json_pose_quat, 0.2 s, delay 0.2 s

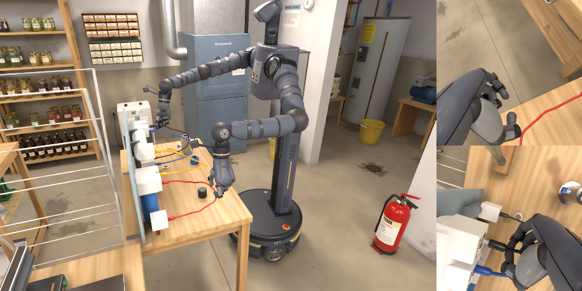R 676 115 250, 26 81 -52, 0 -54 -84, 0, tips 18 39 105, 19 55 108, 6 45 63, -10 43 56, -22 42 51. L 470 609 183, 22 -34 -91, 19 -91 38, 13, tips 17 -27 107, 17 -67 108, 7 -43 74, -10 -40 66, -22 -39 59. Base. Camera 595 1389 766, -16 -88 -45, -98 19 -1
{"right": {"position": [0.676, 0.115, 0.250], "rotation": [0.478, -0.869, 0.065, -0.114], "gripper": 0.000, "thumb": [0.018, 0.039, 0.105], "index": [0.019, 0.055, 0.108], "middle": [0.006, 0.045, 0.063], "ring": [-0.010, 0.043, 0.056], "little": [-0.022, 0.042, 0.051]}, "left": {"position": [0.470, 0.609, 0.183], "rotation": [0.185, 0.972, 0.114, 0.093], "gripper": 0.013, "thumb": [0.017, -0.027, 0.107], "index": [0.017, -0.067, 0.108], "middle": [0.007, -0.043, 0.074], "ring": [-0.010, -0.040, 0.066], "little": [-0.022, -0.039, 0.059]}, "base": [0.000, 0.000, 0.000]}

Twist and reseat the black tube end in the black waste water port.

{"right": {"position": [0.698, 0.117, 0.251], "rotation": [0.486, -0.861, 0.036, -0.145], "thumb": [0.021, 0.060, 0.091], "index": [0.024, 0.034, 0.093], "middle": [0.006, 0.045, 0.062], "little": [-0.021, 0.041, 0.051]}, "left": {"position": [0.472, 0.610, 0.182], "rotation": [0.186, 0.972, 0.114, 0.093], "thumb": [0.017, -0.027, 0.106], "middle": [0.007, -0.044, 0.075], "little": [-0.021, -0.039, 0.058]}}
